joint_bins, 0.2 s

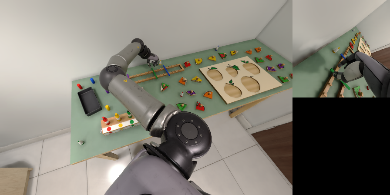R joints 89 -4 -78 72 53 -58 65, 450 -514 47, 0 0 -100, -49 -87 0, 9, tips 13 24 104, 13 54 105, 6 37 62, -8 34 55. Torso joints 681. Base. Head -48 58. Camera 97 -53 579, 35 -39 -85, -75 -66 0

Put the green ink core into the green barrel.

123 130 131 124 129 131 132 18 128 128 127 128 128 127 128 128 128 128 128 127 128 128 128 128 128 128
